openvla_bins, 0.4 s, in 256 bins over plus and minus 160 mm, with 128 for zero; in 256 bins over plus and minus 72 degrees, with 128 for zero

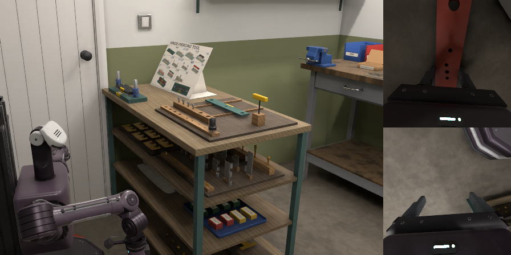R -186 507 1324, -1 95 33, -29 -32 90, 110. L -767 623 2293, -1 95 33, 40 -29 87, 56. Base. Camera 1361, 1 -95 -33

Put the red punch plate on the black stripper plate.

128 128 128 128 128 128 255 129 114 122 128 128 128 106 128 128 128
